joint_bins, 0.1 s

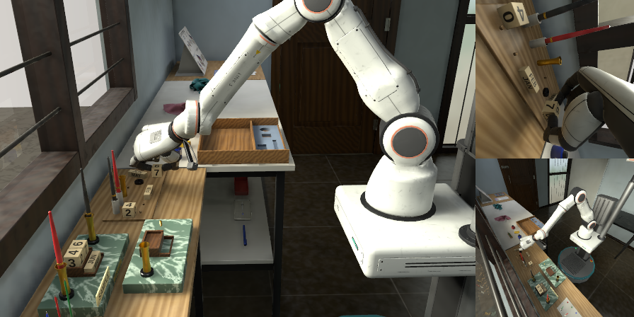R joints 18 30 110 60 -24 -88, 680 -304 52, 3 -65 -76, 100 2 2, 11, tips 24 43 154, 25 89 156, 9 62 96, -14 58 86, -30 58 77. Torso joints 478. Base. Camera 458 903 592, -2 -92 -39, -100 2 -1

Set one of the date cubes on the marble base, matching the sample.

129 120 138 98 132 149 0 128 128 128 128 128 128 128 128 127 128 128 127 128 128 127 128 128 128 128
